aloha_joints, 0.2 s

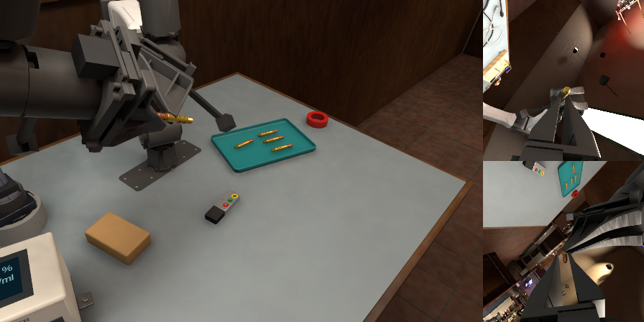R joints 50 3 86 25 65 20, 291 113 302, 20 90 -38, -79 37 48, 19. L joints 24 -63 154 -10 62 -54, 288 143 294, 60 -79 14, 34 41 85, 9. Camera 584 -111 527, -46 64 -62, 79 62 5
[0.425, -1.104, 2.692, -0.182, 1.080, -0.950, 0.12, 0.879, 0.060, 1.496, 0.442, 1.134, 0.350, 0.25]

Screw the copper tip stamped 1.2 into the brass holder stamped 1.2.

[0.425, -1.104, 2.692, -0.182, 1.080, -0.950, 0.05, 0.899, 0.055, 1.497, 0.439, 1.095, -0.070, 0.25]
